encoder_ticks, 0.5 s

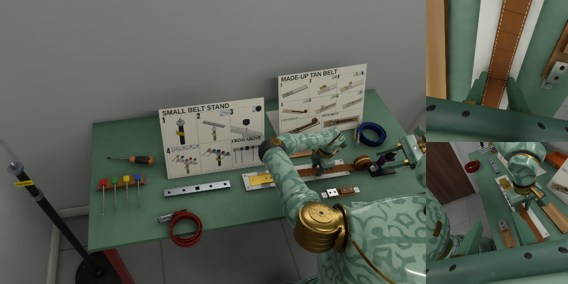R joints 55 56 -50 122 -90 68 -59, 387 -91 241, -2 85 -53, 100 2 0, 52. L joints 81 19 -98 85 -129 91 -38, 476 70 32, -1 0 -100, -98 -20 1, 35. Torso joints 375. Base. Camera -306 518 1188, 62 0 -79, 3 -100 3
2670,2680,1479,3439,1027,2817,1377,52,2970,2268,929,3013,581,3079,1621,35,375,0,0,2048

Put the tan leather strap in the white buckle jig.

2670,2680,1479,3438,1027,2817,1376,52,2965,2265,927,2996,583,3073,1612,25,375,0,0,2048
